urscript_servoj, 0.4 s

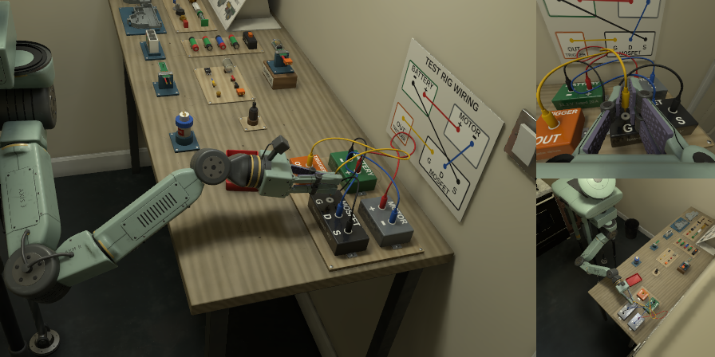R joints 95 63 -75 121 -147 44 36, 793 -285 98, 97 -14 -18, -14 -99 0, 10. Torso joints 616. Base. Camera 357 -1057 811, 28 72 -64, 95 -29 9
servoj([1.6605, 1.0991, -1.3176, 2.1189, -2.5629, 0.7726, 0.6217])
rq_move(234)
set_torso([0.616])
set_base([0.000, 0.000, 0.0000])

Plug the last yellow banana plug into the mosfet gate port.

servoj([1.6706, 1.0779, -1.3381, 2.1210, -2.5917, 0.7586, 0.6045])
rq_move(254)
